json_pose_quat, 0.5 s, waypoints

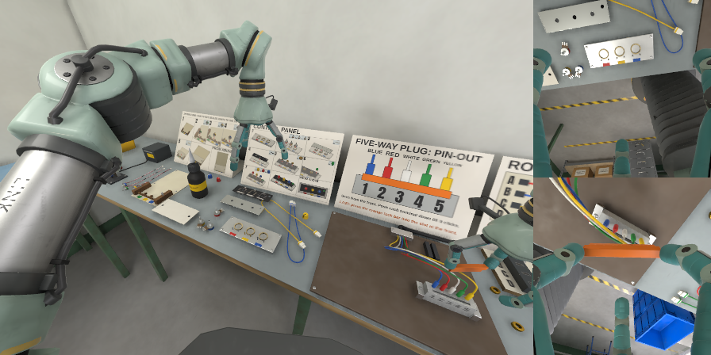R 366 -415 143, 0 3 -100, -39 -92 -2, 81, tips 0 -51 147, 43 26 147, -39 22 147. L 576 81 295, 0 0 -100, 0 -100 0, 142, tips 0 82 147, 71 -41 147, -71 -41 147. Base. Camera 114 6 517, 84 8 -54, 9 -100 0
{"right": {"position": [0.366, -0.415, 0.143], "rotation": [0.012, -0.980, 0.199, 0.005], "gripper": 0.081, "thumb": [0.000, -0.051, 0.147], "index": [0.043, 0.026, 0.147], "middle": [-0.039, 0.022, 0.147]}, "left": {"position": [0.576, 0.081, 0.295], "rotation": [0.001, -1.000, 0.000, 0.001], "gripper": 0.142, "thumb": [0.000, 0.082, 0.147], "index": [0.071, -0.041, 0.147], "middle": [-0.071, -0.041, 0.147]}, "base": [0.000, 0.000, 0.000]}

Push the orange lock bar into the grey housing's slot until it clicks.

{"right": {"position": [0.346, -0.402, 0.080], "rotation": [0.019, -0.909, 0.416, 0.010], "gripper": 0.078, "thumb": [0.000, -0.048, 0.147], "index": [0.041, 0.022, 0.147], "middle": [-0.040, 0.023, 0.147]}}
